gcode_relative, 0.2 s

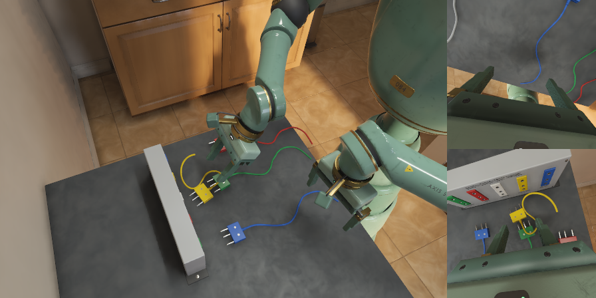R 559 -105 93, 51 -6 -86, -11 -99 0, 56. L 397 109 118, 0 0 -100, 0 -100 0, 110. Camera 756 243 749, -30 -48 -82, -87 50 2

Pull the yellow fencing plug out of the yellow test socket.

T1 G91 G1 X-15.8 Y1.8 Z26.3
